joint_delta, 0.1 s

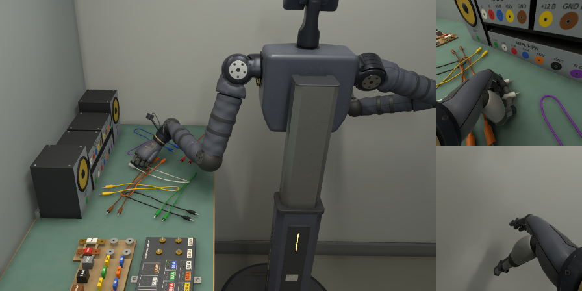R joints 21 73 -71 138 -47 -67 105, 449 -253 203, 71 0 -71, 71 0 71, 96, tips 15 -12 123, 21 106 124, 4 106 125, -13 107 122, -28 104 102. L joints -18 14 34 101 -24 -88 127, 230 621 -2, 27 41 -87, 83 -55 0, 1, tips 18 -34 106, 19 -56 107, 7 -44 72, -10 -40 64, -22 -39 57. Torso joints 833. Base. Camera -1297 324 929, 88 -3 -48, -2 -100 2

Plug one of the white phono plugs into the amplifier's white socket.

R500500500500500500500500t500500500i500500500m500500500r500500500l500500500 L501503531540512449475499t500490496i502509496m500500497r500500497l501500498 B500500500
